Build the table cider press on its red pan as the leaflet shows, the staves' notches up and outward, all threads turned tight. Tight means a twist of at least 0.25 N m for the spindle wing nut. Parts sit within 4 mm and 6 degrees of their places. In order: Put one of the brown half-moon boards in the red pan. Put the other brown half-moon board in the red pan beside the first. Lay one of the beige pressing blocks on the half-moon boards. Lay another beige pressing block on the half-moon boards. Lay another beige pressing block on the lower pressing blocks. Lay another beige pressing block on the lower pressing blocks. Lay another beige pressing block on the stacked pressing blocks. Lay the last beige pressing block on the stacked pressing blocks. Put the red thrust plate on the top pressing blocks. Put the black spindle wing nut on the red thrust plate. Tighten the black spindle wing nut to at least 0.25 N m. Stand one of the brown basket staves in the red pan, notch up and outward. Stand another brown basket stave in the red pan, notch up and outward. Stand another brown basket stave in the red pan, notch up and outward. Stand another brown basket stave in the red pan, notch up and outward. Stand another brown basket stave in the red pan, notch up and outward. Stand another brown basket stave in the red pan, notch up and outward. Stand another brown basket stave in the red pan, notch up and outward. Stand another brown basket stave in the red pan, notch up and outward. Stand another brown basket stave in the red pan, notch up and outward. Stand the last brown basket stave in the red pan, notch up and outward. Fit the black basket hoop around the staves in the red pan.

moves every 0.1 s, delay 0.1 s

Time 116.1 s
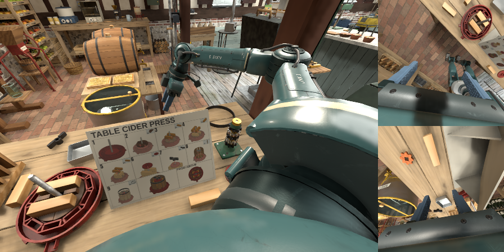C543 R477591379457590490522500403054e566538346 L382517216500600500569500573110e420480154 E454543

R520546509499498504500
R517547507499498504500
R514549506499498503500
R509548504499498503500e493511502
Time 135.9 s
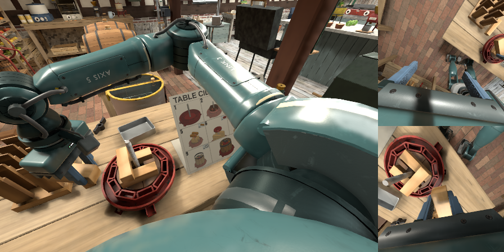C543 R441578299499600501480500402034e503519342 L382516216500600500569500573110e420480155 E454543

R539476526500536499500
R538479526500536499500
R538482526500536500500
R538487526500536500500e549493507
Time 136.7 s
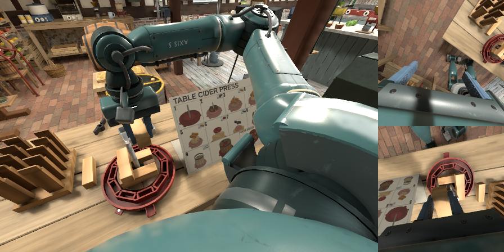C543 R469575318499600500410499456034e538519349 L382517216500600500569500573110e420480154 E454543

R500553500
R499551499
R500539499e494514502
R500526499
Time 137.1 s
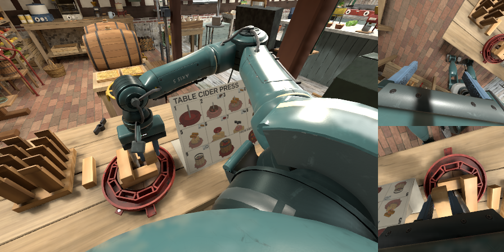C543 R469596318500600500410500456034e535528351 L382517216500600500569500573110e420480154 E454543

R500512500
R500504500
hold
hold
hold
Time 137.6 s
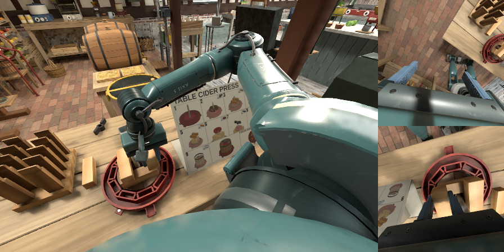C543 R469600318500600500410500456034e535529351 L382517216500600500569500573110e420480154 E454543

R494504497499501500500
R488510495499501501500
R491513496
R497512499
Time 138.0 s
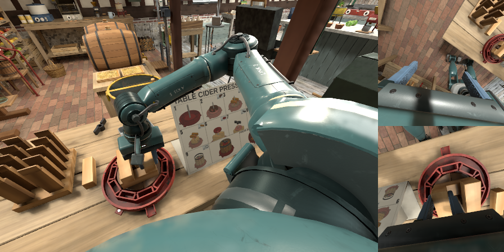C543 R466603317499600499410499457034e531531351 L382517216500600500569500573110e420480154 E454543

R500507500
hold
hold
R500501500500500500511
hold
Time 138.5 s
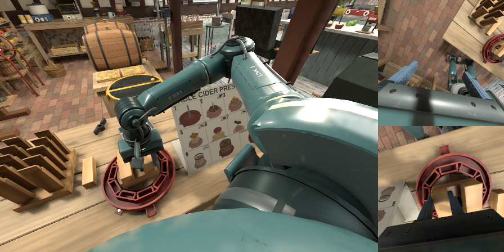C543 R466605317499600500410499457036e530531351 L382517216500600500569500573110e420480154 E454543

hold
hold
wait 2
R500487500
R500473500
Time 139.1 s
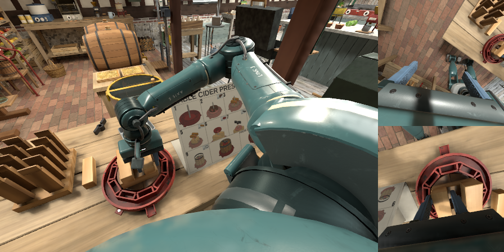C543 R466605317499600499410499457045e531531351 L382517216500600500569500573110e420480154 E454543

R500458500
R499450501500500499509e506475497
R492448501502500500500
R481452500505500502500
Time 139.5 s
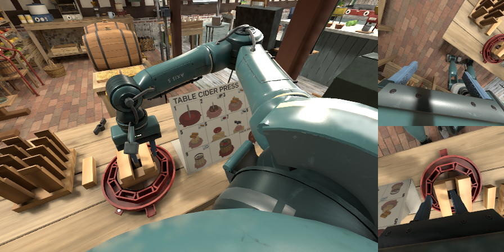C543 R465586317499600500410499457052e532521350 L382516216500600500569500573110e420480154 E454543

R465464501508500504500
R452476502512499505500
R444486502514499506500
R442492501514499507500
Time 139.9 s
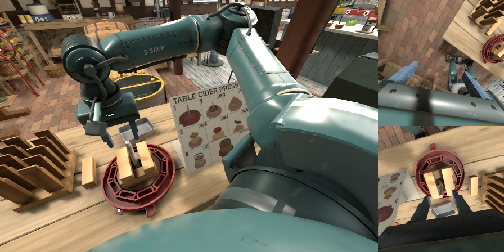C543 R449571317493599514410500456054e516513345 L382516216500600500569500573110e420480154 E454543

R442499501514499508500e452490478
R442504501514500508500
R442510502514500508500
R445518501514499507500
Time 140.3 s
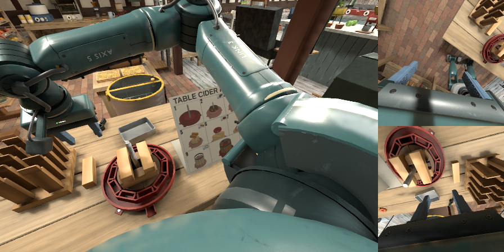C543 R425571318483593533410500456054e496511335 L382517216500600500569500573110e420480154 E454543

R456530501511499506500
R468541501508499505500
R483551501
R494556500
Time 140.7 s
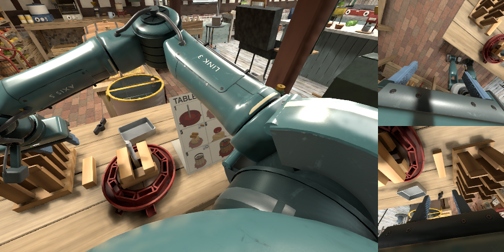C543 R408585318477586546411500455054e483520328 L382517216500600500569500573110e420480154 E454543

R500556501
R501553500e492526497
R500541499
R500527500
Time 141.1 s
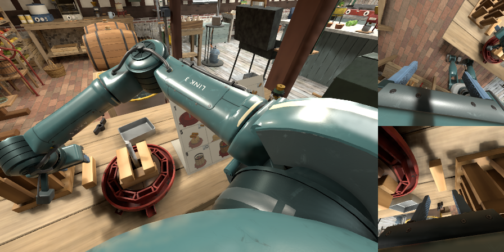C543 R407608318476585546411500454054e479531326 L382517216500600500569500573110e420480154 E454543

R500514500
R501505500
hold
hold
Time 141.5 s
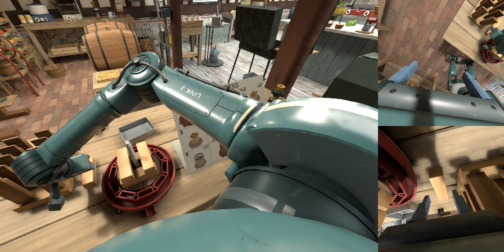C543 R407613318476585546411500454054e479534326 L382517216500600500569500573110e420480154 E454543

hold
R500508500
R501516500501500500500
R501522499
R500523499
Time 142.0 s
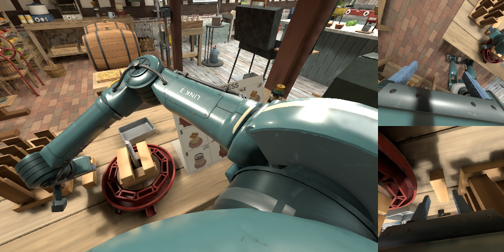C543 R407617318476585547411500454054e478537325 L382517216500600500569500573110e420480154 E454543

R500520500
R500515500
R500508500
hold
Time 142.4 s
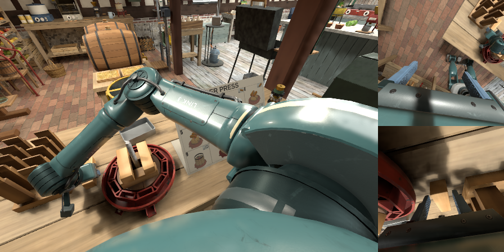C543 R407625318476585547411500454054e477542324 L382517216500600500569500573110e420480154 E454543

hold
R500500500500500500460
R500500500500500500460
R500500500500500500460
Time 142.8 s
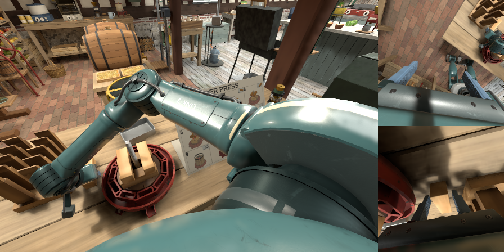C543 R407625318476585547411500454044e477542324 L382517216500600500569500573110e420480154 E454543

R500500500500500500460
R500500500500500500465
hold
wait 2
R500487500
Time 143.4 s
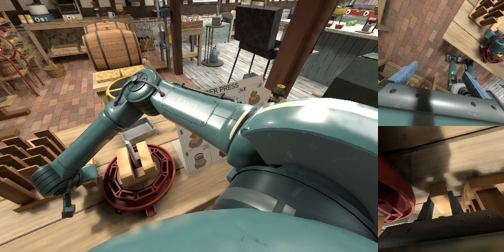C543 R407625318476585547411500454034e477542324 L382517216500600500569500573110e420480154 E454543

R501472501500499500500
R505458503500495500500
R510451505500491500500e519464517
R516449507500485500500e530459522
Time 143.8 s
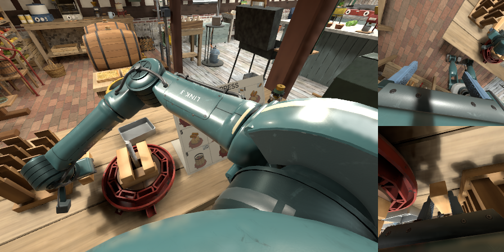C543 R409612319474585546413500450035e482531330 L382517216500600500569500573110e420480154 E454543

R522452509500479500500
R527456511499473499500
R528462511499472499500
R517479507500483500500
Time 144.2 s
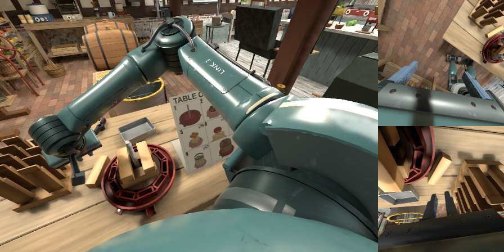C543 R419591323460585534435500424010e503517341 L382516216500600500569500573110e420480154 E454543

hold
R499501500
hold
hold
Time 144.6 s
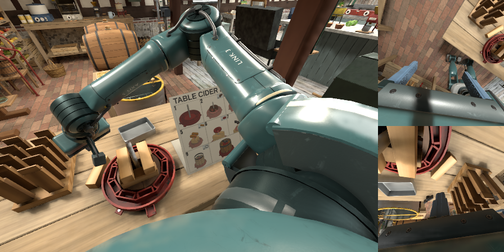C543 R421588324457585531442500418000e506516342 L382516216500600500569500573110e420480154 E454543

R500500500500500500540
R500500500500500500540
R500500500500500500540
R500500500500500500540
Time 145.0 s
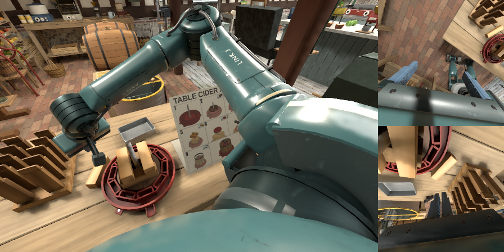C543 R421588324457585531442500418015e506516342 L382516216500600500569500573110e420480154 E454543

R500500500500500500535
hold
hold
hold
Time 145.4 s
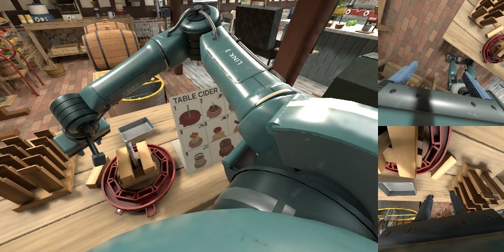C543 R421588324457585531442500418051e506516342 L382516216500600500569500573110e420480154 E454543

hold
hold
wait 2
R499500499499492499500
R498500499498484497500
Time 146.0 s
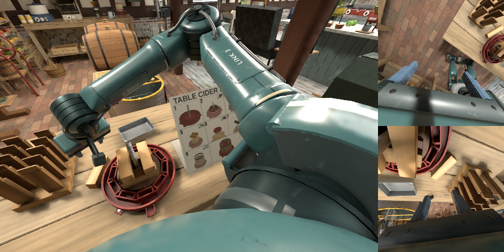C543 R421588324456585528446500416054e507516343 L382516216500600500569500573110e420480154 E454543

R497502499497476494500
R496503499497470493500
R495505500498467492500
R495507502499466492500
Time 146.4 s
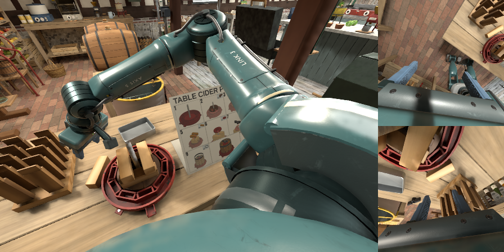C543 R420590324458590508484501401054e510519345 L382516216500600500569500573110e420480154 E454543

R494508502499465492500
R494509503501465492500
R494510503502465492500
R495511504503465492500
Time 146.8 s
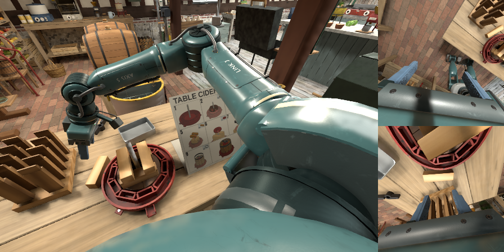C543 R417593325471595489534500406054e505526344 L382516216500600500569500573110e420480154 E454543

R495513505504466493500
R495514506505466494500
R494515507506465494500
R494515507507465495500
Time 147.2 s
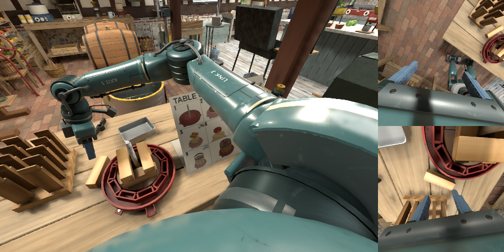C543 R415599327488598485575500434054e495532340 L382516216500600500569500573110e420480154 E454543

R495518507507466496500
R495520507508466497500
R496522507508467498500
R496522506508470499500
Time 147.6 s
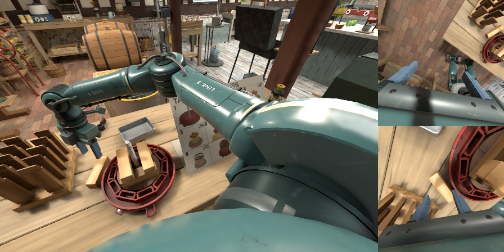C543 R413608330498600493598500478054e487537334 L382516216500600500569500573110e420480154 E454543

R497520504506476499500
R499515502504484500500
R500508501502492500500
R500502501501497500500e499498499
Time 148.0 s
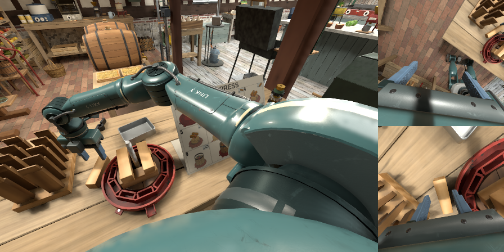C543 R412614332500600500600500504054e485540332 L382516216500600500569500573110e420480154 E454543

Re499496499
hold
hold
hold
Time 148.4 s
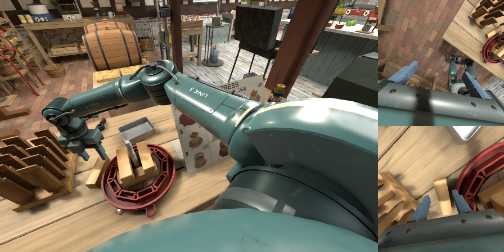C543 R412614332500600500600500505054e484539332 L382516216500600500569500573110e420480154 E454543

hold
R501507499500501501500
R503515499
R503522500
R501523500
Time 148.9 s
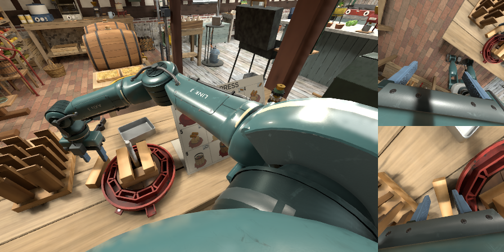C543 R413618331499600500600501504054e485542332 L382516216500600500569500573110e420480154 E454543

R500520499
R499514500
R500507500
R500502500
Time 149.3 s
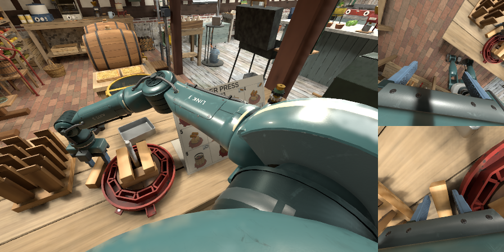C543 R413626331500600500600500504054e484546331 L382516216500600500569500573110e420480154 E454543

hold
R500500500500500500460
R500500500500500500460
R500500500500500500460
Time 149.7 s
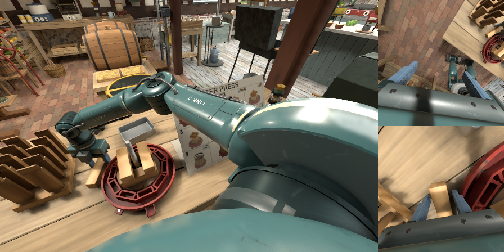C543 R413626331499600500600501504047e484546331 L382516216500600500569500573110e420480154 E454543

R500500500500500500460
R500500500500500500465
hold
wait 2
R500488500
